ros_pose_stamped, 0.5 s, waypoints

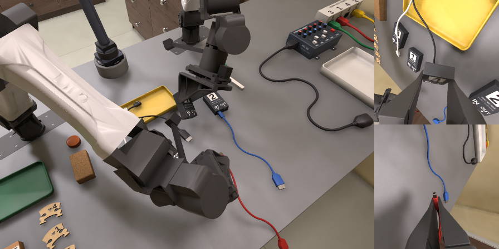R 497 -22 72, 25 76 -60, 23 56 80, 7. L 312 39 74, 18 -56 -81, -1 82 -57, 44. Camera 617 -242 535, -43 40 -81, 69 73 0
right_pose: {position: {x: 0.4974, y: -0.0222, z: 0.0722}, orientation: {x: 0.160, y: 0.881, z: 0.440, w: 0.062}}
right_gripper: {position: 0.0065}
left_pose: {position: {x: 0.3117, y: 0.0388, z: 0.0744}, orientation: {x: -0.029, y: 0.951, z: -0.296, w: 0.085}}
left_gripper: {position: 0.0443}

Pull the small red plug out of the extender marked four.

right_gripper: {position: 0.0000}
left_pose: {position: {x: 0.3431, y: 0.0468, z: 0.0596}, orientation: {x: 0.003, y: 0.957, z: -0.135, w: 0.258}}
left_gripper: {position: 0.0343}
